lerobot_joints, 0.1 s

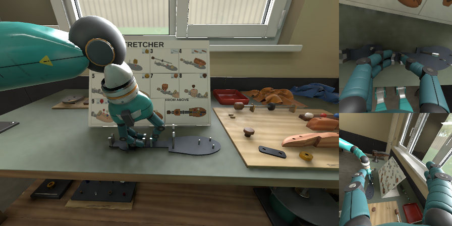R joints 42 60 34 84 -58 90 -151, 479 -389 449, 42 90 -7, 86 -38 34, 126, tips 0 -75 146, 12 74 147, -12 74 147. L joints 68 35 -59 103 -129 81 -18, 484 16 29, 27 -20 -94, -8 -98 18, 17, tips 0 19 145, 12 -14 146, -12 -16 145. Torso joints 458. Base. Head -7 28. Camera 197 -11 252, 88 -11 -46, -12 -99 0
{"right_j1.pos": 42.1, "right_j2.pos": 59.7, "right_j3.pos": 34.3, "right_j4.pos": 83.6, "right_j5.pos": -57.8, "right_j6.pos": 90.3, "right_j7.pos": -151.0, "right_grip.pos": 100, "right_thumb_x.pos": 0.0, "right_thumb_y.pos": -74.9, "right_thumb_z.pos": 145.6, "right_index_x.pos": 11.5, "right_index_y.pos": 73.6, "right_index_z.pos": 146.7, "right_middle_x.pos": -11.5, "right_middle_y.pos": 73.6, "right_middle_z.pos": 146.7, "left_j1.pos": 67.5, "left_j2.pos": 35.0, "left_j3.pos": -58.7, "left_j4.pos": 103.0, "left_j5.pos": -129.5, "left_j6.pos": 81.0, "left_j7.pos": -18.4, "left_grip.pos": 14, "left_thumb_x.pos": 0.0, "left_thumb_y.pos": 19.3, "left_thumb_z.pos": 145.0, "left_index_x.pos": 11.5, "left_index_y.pos": -14.0, "left_index_z.pos": 146.1, "left_middle_x.pos": -11.5, "left_middle_y.pos": -15.8, "left_middle_z.pos": 145.4, "t1.pos": 458.0, "forward.pos": 0.0, "left.pos": 0.0, "turn_left.pos": 0.0, "pan.pos": -7.0, "tilt.pos": 27.5}

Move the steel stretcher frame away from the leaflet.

{"right_j1.pos": 42.0, "right_j2.pos": 59.6, "right_j3.pos": 34.4, "right_j4.pos": 83.7, "right_j5.pos": -57.8, "right_j6.pos": 90.3, "right_j7.pos": -151.0, "right_grip.pos": 100, "right_thumb_x.pos": 0.0, "right_thumb_y.pos": -74.9, "right_thumb_z.pos": 145.6, "right_index_x.pos": 11.5, "right_index_y.pos": 73.6, "right_index_z.pos": 146.8, "right_middle_x.pos": -11.5, "right_middle_y.pos": 73.6, "right_middle_z.pos": 146.8, "left_j1.pos": 66.9, "left_j2.pos": 35.1, "left_j3.pos": -58.7, "left_j4.pos": 103.0, "left_j5.pos": -129.7, "left_j6.pos": 80.3, "left_j7.pos": -18.5, "left_grip.pos": 2, "left_thumb_x.pos": 0.0, "left_thumb_y.pos": -12.6, "left_thumb_z.pos": 127.0, "left_index_x.pos": 11.5, "left_index_y.pos": 7.1, "left_index_z.pos": 137.0, "left_middle_x.pos": -11.5, "left_middle_y.pos": 9.1, "left_middle_z.pos": 132.9, "t1.pos": 458.2, "forward.pos": 0.0, "left.pos": -0.1, "turn_left.pos": 0.0, "pan.pos": -6.9, "tilt.pos": 27.5}
